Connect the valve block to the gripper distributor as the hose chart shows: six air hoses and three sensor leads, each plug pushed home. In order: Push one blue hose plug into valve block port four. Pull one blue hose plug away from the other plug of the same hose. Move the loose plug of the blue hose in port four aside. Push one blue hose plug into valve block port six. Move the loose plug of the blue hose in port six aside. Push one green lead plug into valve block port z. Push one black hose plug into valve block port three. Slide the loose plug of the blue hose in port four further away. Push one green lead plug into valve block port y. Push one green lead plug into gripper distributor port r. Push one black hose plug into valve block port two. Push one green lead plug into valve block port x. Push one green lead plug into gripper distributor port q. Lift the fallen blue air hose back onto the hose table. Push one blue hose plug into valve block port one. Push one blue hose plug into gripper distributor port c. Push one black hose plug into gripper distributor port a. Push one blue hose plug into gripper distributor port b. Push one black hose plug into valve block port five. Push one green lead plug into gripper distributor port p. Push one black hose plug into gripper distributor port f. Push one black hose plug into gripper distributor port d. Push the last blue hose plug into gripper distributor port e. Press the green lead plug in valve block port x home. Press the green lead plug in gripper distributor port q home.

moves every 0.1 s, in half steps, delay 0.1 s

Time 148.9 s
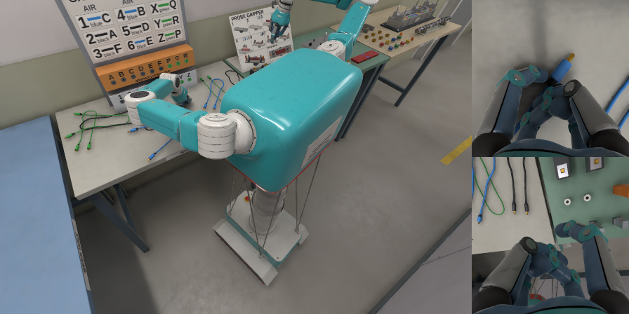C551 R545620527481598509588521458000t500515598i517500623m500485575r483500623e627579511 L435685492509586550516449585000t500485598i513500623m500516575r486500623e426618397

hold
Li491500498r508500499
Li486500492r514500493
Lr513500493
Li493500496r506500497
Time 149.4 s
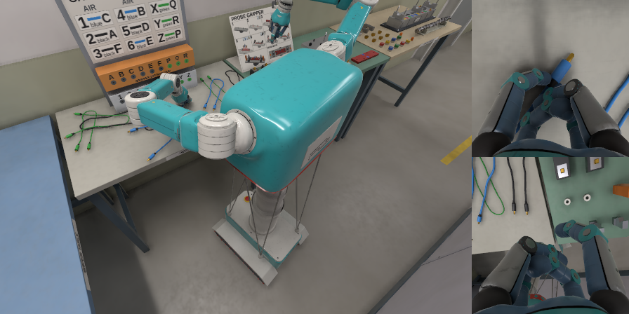C551 R546620527481598509588521458000t500515599i517500623m500484575r483500623e627579511 L435685492509586550516449585000t500485598i508500622m500516575r491500622e426618397

Lr504499499
Li494500498r503499500
Li495500498r502499500
Lr501499500
Lr501499500
Li496499498r500499501
Li497499499r499498501
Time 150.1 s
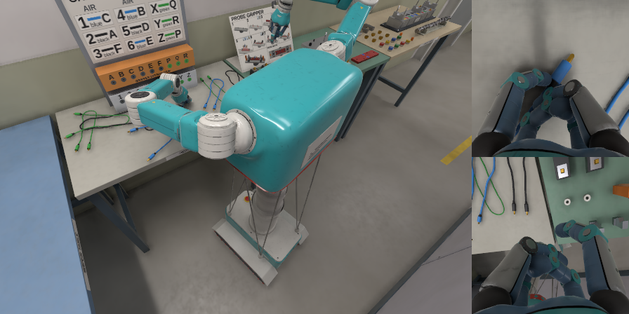C551 R545620527481598509588521458000t500515598i517500623m500484575r483500623e627579511 L435685492509586550516449585000t500485598i508500621m500516575r490500621e426619397

Lr499498501
Li489500493r511500495
Lt500492487i486500491r514500491
hold
Lr513500492
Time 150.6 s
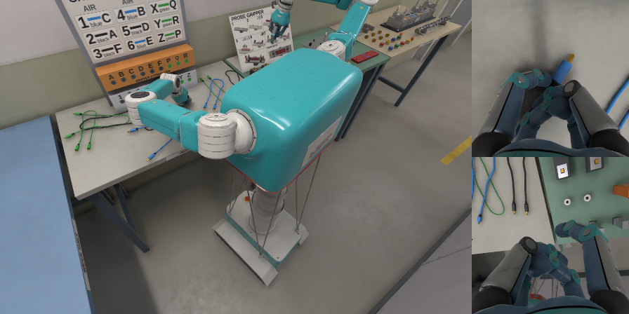C551 R545620527481598509588521458000t500515597i517500623m500485575r483500623e627579511 L435685492509586550516449585000t500485597i507500621m500515575r490500621e426619397

Li487500492
hold
Lt500492487
hold
Lt500492487r513500493
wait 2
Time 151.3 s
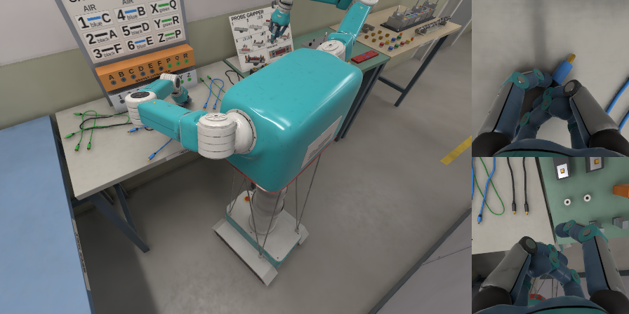C551 R545620527481598509588521458000t500515599i517500623m500484574r483500623e627579511 L435686492509586550516449585000t500485598i507500620m500516575r490500620e426619397

L500500496
L499490492498502502500
L502468480502514500500
L507444465506526498500t500492487
